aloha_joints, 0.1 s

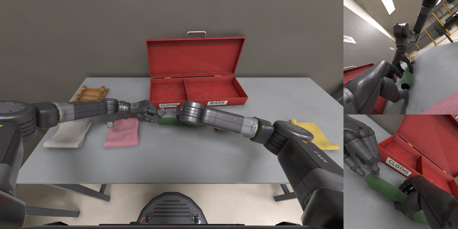R joints 61 27 -77 109 28 -84 77, 473 -37 875, 1 6 -100, 100 1 1, 24, tips 15 28 124, 21 68 125, 4 68 125, -13 67 122, -28 67 110. L joints 81 39 -116 73 14 56 55, 476 78 894, -1 -69 -72, 1 72 -69, 22, tips 15 -21 125, 15 -72 126, 6 -44 75, -10 -40 66, -21 -39 60. Torso joints 311. Base. Head 0 49. Camera 85 1 1397, 64 0 -77, 0 -100 0
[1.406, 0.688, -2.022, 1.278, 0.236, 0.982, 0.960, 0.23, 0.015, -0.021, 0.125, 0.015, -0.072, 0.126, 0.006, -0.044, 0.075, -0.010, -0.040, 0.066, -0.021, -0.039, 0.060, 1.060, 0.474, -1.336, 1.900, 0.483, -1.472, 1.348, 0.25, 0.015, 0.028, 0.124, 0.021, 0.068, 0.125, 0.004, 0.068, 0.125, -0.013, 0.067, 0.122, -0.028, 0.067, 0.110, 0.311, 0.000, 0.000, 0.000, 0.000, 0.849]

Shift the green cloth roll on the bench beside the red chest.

[1.404, 0.680, -2.023, 1.266, 0.236, 0.990, 0.964, 0.22, 0.015, -0.021, 0.125, 0.015, -0.072, 0.126, 0.006, -0.044, 0.075, -0.010, -0.040, 0.066, -0.021, -0.039, 0.060, 1.060, 0.473, -1.336, 1.899, 0.483, -1.473, 1.349, 0.10, 0.015, 0.035, 0.123, 0.021, 0.064, 0.125, 0.004, 0.066, 0.125, -0.013, 0.064, 0.121, -0.028, 0.066, 0.110, 0.311, 0.000, 0.000, 0.000, 0.000, 0.849]
